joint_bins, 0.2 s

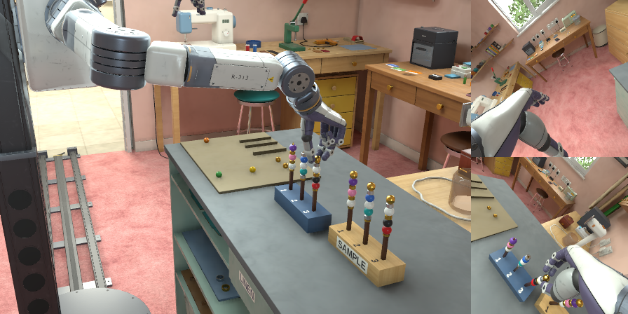R joints 49 86 -58 87 102 -47 -24, 519 -534 176, 0 0 -100, 95 31 0, 17, tips 15 31 125, 24 63 125, 6 62 125, -10 40 66, -22 40 59. L joints 79 74 -51 117 69 -96 52, 500 375 385, 0 0 -100, -96 -29 0, 96, tips 15 12 123, 21 -106 124, 4 -106 125, -13 -107 122, -28 -104 102. Torso joints 761. Base. Camera -22 -1452 591, 33 87 -37, 93 -36 0

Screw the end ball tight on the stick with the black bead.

132 120 130 111 151 106 75 18 128 131 128 128 125 128 128 126 128 128 128 128 128 128 128 128 129 128 128 128 128 128 255 128 128 128 128 128 128 128 128 128 128 128 128 128 128 128 128 128 128 128
